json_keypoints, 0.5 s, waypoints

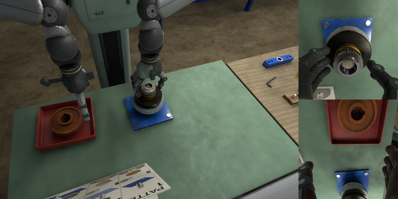R 407 -193 179, 0 -1 -100, -100 2 0, 126, tips 0 -80 143, 23 78 144, 0 78 144, -23 78 145. L 405 55 153, -1 1 -100, 13 99 1, 73, tips 0 46 145, 23 -44 147, 0 -44 147, -23 -44 147. Base. Camera 855 -131 716, -56 24 -80, 35 94 4
{"right": {"points": [407.4, -192.1, 298.6, 479.9, -194.3, 178.3, 333.8, -191.8, 178.9], "thumb": [0.0, -80.0, 142.9], "index": [23.0, 78.1, 144.2], "middle": [0.0, 78.0, 144.3], "ring": [-23.0, 77.7, 144.8]}, "left": {"points": [406.0, 53.3, 273.4, 410.4, 100.6, 153.8, 398.8, 8.6, 153.0], "thumb": [0.0, 46.2, 144.8], "index": [23.0, -43.7, 146.9], "middle": [0.0, -44.3, 146.9], "ring": [-23.0, -43.6, 146.6]}, "base": [0.0, 0.0, 0.000]}

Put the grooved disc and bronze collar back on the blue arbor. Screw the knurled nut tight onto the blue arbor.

{"right": {"points": [407.2, -192.0, 298.7, 479.7, -194.5, 178.3, 333.6, -192.0, 179.0], "thumb": [0.0, -79.8, 143.0], "index": [23.0, 77.6, 144.7], "middle": [0.0, 78.3, 144.7], "ring": [-23.0, 77.6, 145.0]}, "left": {"points": [405.9, 54.5, 273.5, 369.8, 84.2, 153.8, 439.6, 24.4, 153.2], "thumb": [0.0, 45.7, 144.8], "index": [23.0, -44.4, 146.9], "ring": [-23.0, -43.9, 146.6]}, "base": [0.1, 0.1, 0.000]}
